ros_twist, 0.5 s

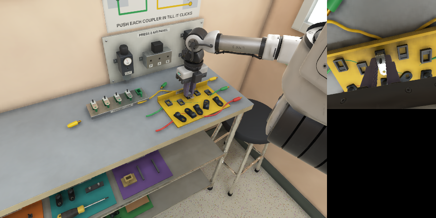R 714 -56 33, 0 0 -100, 19 -98 0, 17. Base. Camera 134 255 561, 68 -24 -69, -30 -95 3

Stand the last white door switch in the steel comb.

twist: {linear: {x: 0.000, y: 0.000, z: 0.067}, angular: {x: 0.00, y: 0.00, z: 0.00}}
gripper: {position: 0.000}
cmd_vel: {linear: {x: 0.000, y: 0.000}, angular: {z: 0.000}}
